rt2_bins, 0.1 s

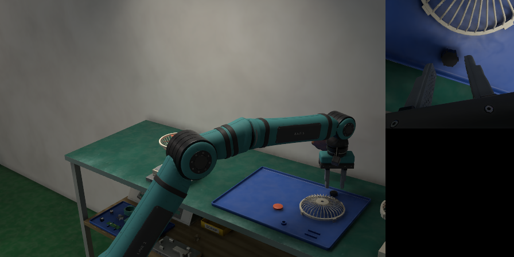R 956 -195 49, 0 0 -100, -71 70 0, 40. Camera -290 -1006 863, 57 73 -38, 78 -63 -5

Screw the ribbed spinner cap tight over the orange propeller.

0 128 128 124 128 128 128 162
